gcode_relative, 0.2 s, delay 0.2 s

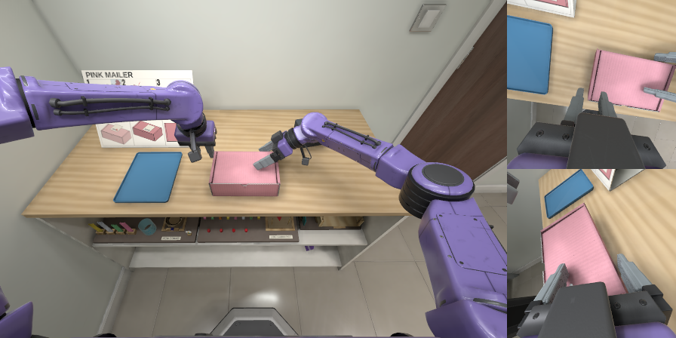R 631 -27 82, 0 76 -64, 95 -20 -24, 93. L 562 146 179, 25 0 -97, -1 -100 0, 30. Base. Head 0 50. Camera 127 0 619, 64 0 -77, 0 -100 0

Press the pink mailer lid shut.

T1 G91 G1 X0.0 Y0.0 Z0.0 A0.0 B0.0 C0.0 S92.8
